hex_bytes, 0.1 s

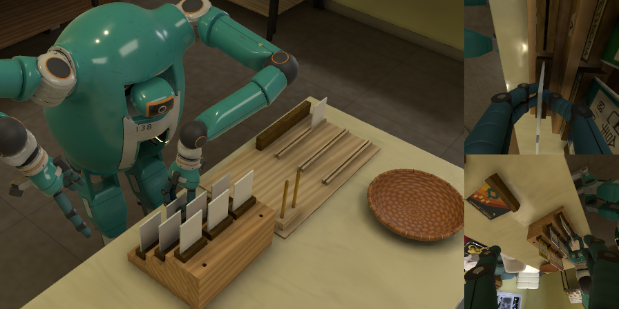R -271 932 930, 46 88 14, -31 1 95, 126, tips 0 -75 146, 12 74 147, -12 74 147. L -87 1168 1169, -17 98 -11, 77 6 -64, 0, tips 0 7 145, 12 -8 146, -12 -8 146. Base. Camera 2025, 3 64 77, 100 -5 0

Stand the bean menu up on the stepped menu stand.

8008008008008008000008008008008008008008008008007FB7FD7E4800800800FFF800800800800800800800800800800800800
